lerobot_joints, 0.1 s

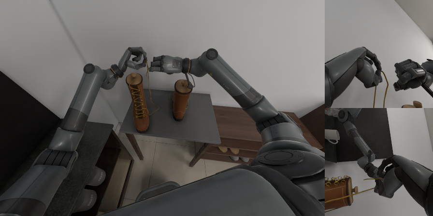R joints 26 58 -10 111 135 -43 -104, 590 -103 360, 67 65 -35, -40 72 57, 4, tips 17 32 108, 25 60 109, 6 44 75, -13 40 67. L joints 43 21 -18 87 125 -37 -37, 632 -86 393, -4 -98 -18, -52 17 -84, 0, tips 16 -38 109, 24 -49 108, 6 -44 65, -13 -42 58. Torso joints 634. Base. Camera 125 -21 630, 62 -17 -76, -27 -96 0
{"right_j1.pos": 25.9, "right_j2.pos": 57.8, "right_j3.pos": -10.2, "right_j4.pos": 111.5, "right_j5.pos": 134.8, "right_j6.pos": -42.6, "right_j7.pos": -104.2, "right_grip.pos": 4, "right_thumb_x.pos": 16.9, "right_thumb_y.pos": 31.6, "right_thumb_z.pos": 107.7, "right_index_x.pos": 25.2, "right_index_y.pos": 60.4, "right_index_z.pos": 108.9, "right_middle_x.pos": 5.6, "right_middle_y.pos": 44.0, "right_middle_z.pos": 75.0, "right_ring_x.pos": -13.1, "right_ring_y.pos": 40.0, "right_ring_z.pos": 66.5, "left_j1.pos": 42.9, "left_j2.pos": 21.2, "left_j3.pos": -18.4, "left_j4.pos": 87.1, "left_j5.pos": 125.2, "left_j6.pos": -36.9, "left_j7.pos": -37.0, "left_grip.pos": 0, "left_thumb_x.pos": 15.5, "left_thumb_y.pos": -37.8, "left_thumb_z.pos": 108.9, "left_index_x.pos": 24.1, "left_index_y.pos": -48.7, "left_index_z.pos": 108.2, "left_middle_x.pos": 5.6, "left_middle_y.pos": -44.1, "left_middle_z.pos": 65.5, "left_ring_x.pos": -13.5, "left_ring_y.pos": -42.1, "left_ring_z.pos": 57.8, "t1.pos": 634.5, "forward.pos": 0.0, "left.pos": 0.0, "turn_left.pos": 0.0}

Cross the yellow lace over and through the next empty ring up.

{"right_j1.pos": 22.2, "right_j2.pos": 55.8, "right_j3.pos": -9.8, "right_j4.pos": 115.1, "right_j5.pos": 133.8, "right_j6.pos": -33.9, "right_j7.pos": -103.8, "right_grip.pos": 4, "right_thumb_x.pos": 16.9, "right_thumb_y.pos": 31.5, "right_thumb_z.pos": 107.6, "right_index_x.pos": 25.0, "right_index_y.pos": 60.4, "right_index_z.pos": 108.8, "right_middle_x.pos": 5.6, "right_middle_y.pos": 44.2, "right_middle_z.pos": 74.5, "right_ring_x.pos": -13.6, "right_ring_y.pos": 39.9, "right_ring_z.pos": 66.6, "left_j1.pos": 42.9, "left_j2.pos": 21.2, "left_j3.pos": -18.4, "left_j4.pos": 87.1, "left_j5.pos": 125.2, "left_j6.pos": -36.9, "left_j7.pos": -37.0, "left_grip.pos": 0, "left_thumb_x.pos": 18.0, "left_thumb_y.pos": -44.3, "left_thumb_z.pos": 105.6, "left_index_x.pos": 24.3, "left_index_y.pos": -46.1, "left_index_z.pos": 105.9, "left_middle_x.pos": 5.6, "left_middle_y.pos": -44.1, "left_middle_z.pos": 65.4, "left_ring_x.pos": -13.3, "left_ring_y.pos": -42.1, "left_ring_z.pos": 57.7, "t1.pos": 634.5, "forward.pos": 0.0, "left.pos": 0.0, "turn_left.pos": 0.0}
